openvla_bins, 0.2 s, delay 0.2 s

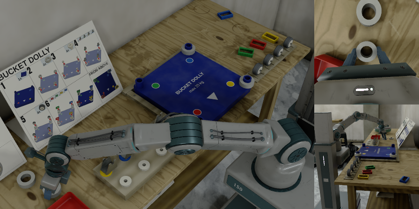R -336 266 1380, -28 61 74, 24 -70 67, 56. Base. Camera 1200, 1 -69 -72

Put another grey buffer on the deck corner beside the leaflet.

142 97 129 128 128 128 100 128 128 128
